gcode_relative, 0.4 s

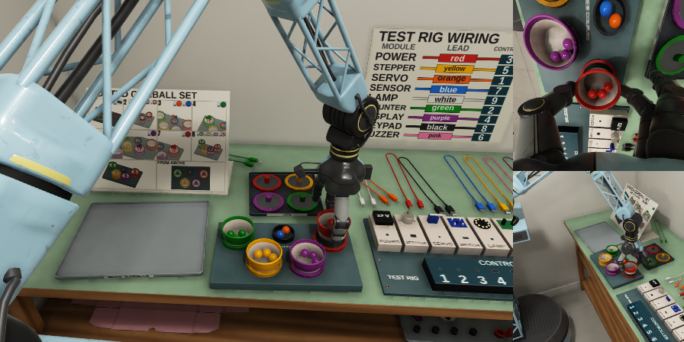R 667 -367 89, 0 0 -100, 100 7 0, 69, tips 0 -48 176, 30 95 176, 0 43 178, -30 99 175. Camera -47 -240 679, 84 7 -54, 9 -100 1

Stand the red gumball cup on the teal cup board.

G91 G1 X-0.2 Y-0.6 Z-0.7 A0.0 B0.0 C0.0 S53.8
